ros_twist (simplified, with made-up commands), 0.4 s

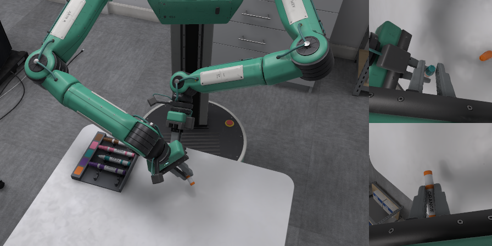R 600 -40 77, -2 56 -83, 20 -81 -56, 13. L 543 -76 109, 72 -17 -67, -63 25 -74, 19. Base. Camera 1247 -63 1026, -67 2 -74, 2 100 0

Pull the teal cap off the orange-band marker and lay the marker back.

right_twist: {linear: {x: 0.000, y: 0.000, z: 0.000}, angular: {x: 0.00, y: 0.00, z: 0.00}}
right_gripper: {position: 0.000}
left_twist: {linear: {x: -0.016, y: -0.009, z: 0.010}, angular: {x: 0.00, y: 0.00, z: 0.00}}
left_gripper: {position: 0.000}
cmd_vel: {linear: {x: 0.000, y: 0.000}, angular: {z: 0.000}}
